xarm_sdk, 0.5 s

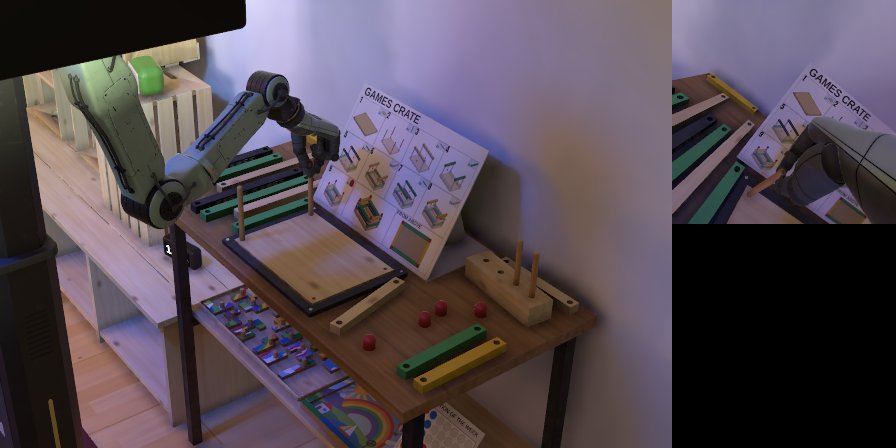R 632 115 138, 0 -1 -100, 100 -2 0, 0, tips 16 46 148, 22 65 150, 8 54 85, -14 51 75. Base. Camera -604 -1616 1289, 51 68 -52, 80 -60 0
arm.set_servo_cartesian([632.1, 114.8, 138.4, 179.8, 0.3, 88.9])
arm.set_gripper_position(0)
arm.move_thumb(16.0, 46.2, 148.2)
arm.move_index(22.1, 65.4, 150.2)
arm.move_middle(8.4, 53.6, 84.8)
arm.move_ring(-13.5, 50.8, 74.5)
base.move(0.0, 0.0, 0.0)

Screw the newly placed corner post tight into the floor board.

arm.set_servo_cartesian([631.8, 117.3, 139.5, 179.9, 0.2, 89.0])
arm.set_gripper_position(24)
arm.move_thumb(10.2, 40.9, 149.3)
arm.move_index(29.3, 70.1, 150.2)
arm.move_middle(8.4, 53.5, 84.8)
arm.move_ring(-13.5, 50.8, 73.8)
base.move(-0.1, 0.0, 0.1)
